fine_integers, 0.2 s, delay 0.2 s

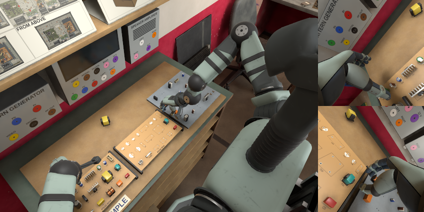R 461 -180 79, 2 0 -100, 100 3 2, 28, tips 13 19 104, 20 60 105, 6 61 106, -8 34 54. L 508 302 157, 0 0 -100, -100 0 0, 81, tips 13 10 103, 18 -89 104, 3 -89 105, -11 -90 102. Base. Camera 93 338 904, 40 -49 -78, -75 -66 3
46102,-17970,7856,21743,22492,264,2838,1275,1912,10426,2025,5960,10522,591,6060,10568,-839,3356,5447,50775,30243,15657,22210,-22206,-6,8060,1260,1028,10332,1775,-8899,10427,337,-8948,10526,-1056,-9013,10209,0,0,0

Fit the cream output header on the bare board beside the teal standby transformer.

51549,-28165,8249,21979,22408,181,2845,1288,1900,10430,2022,5968,10520,586,5985,10565,-840,3393,5540,50791,30089,15700,22209,-22203,-25,8060,1259,1027,10332,1776,-8898,10428,337,-8947,10526,-1057,-9014,10208,-16,-4,2
